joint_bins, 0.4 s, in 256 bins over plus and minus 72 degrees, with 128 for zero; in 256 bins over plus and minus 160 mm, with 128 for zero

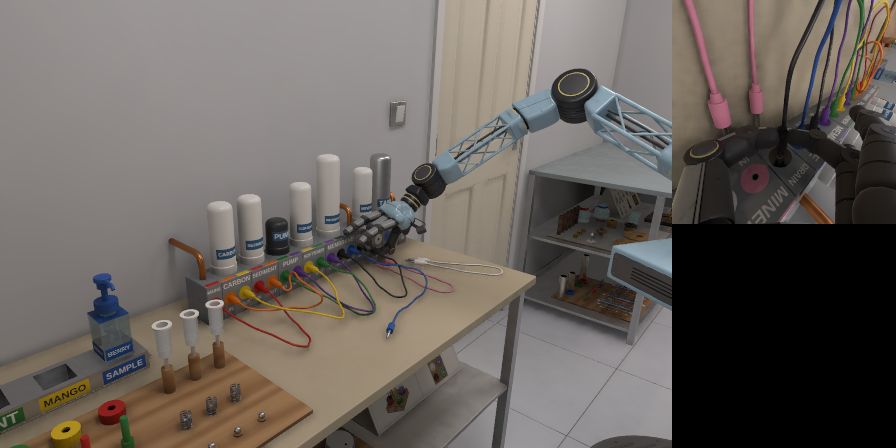R joints -9 64 47 87 12 23 -99, 615 660 848, -16 72 -67, -37 59 72, 8, tips 0 -18 157, 30 94 176, 0 13 160, -30 96 176. Torso joints 451. Base. Camera -698 1157 1415, 91 -27 -33, -29 -96 0

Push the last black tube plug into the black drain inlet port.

127 129 127 125 128 130 128 0 128 132 125 128 128 128 128 121 123 128 127 129 128 128 128 128
